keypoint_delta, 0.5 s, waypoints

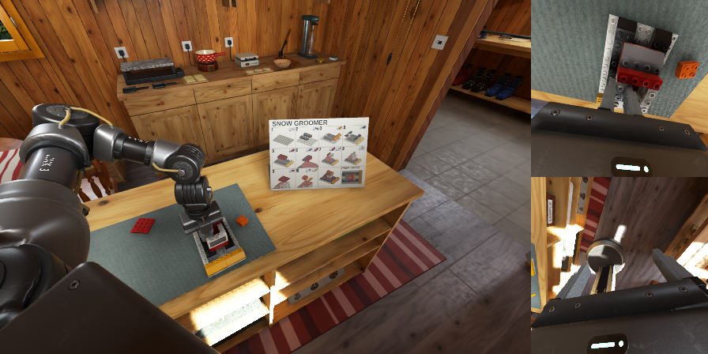R 462 309 135, 0 100 0, 88 0 -47, 110. L -187 609 395, 0 100 0, 87 0 50, 14. Base. Head 28 42. Camera 690, 0 67 74, 100 0 0

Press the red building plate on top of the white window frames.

R500500501 L500501500531500518470500483 B500500500 E499500
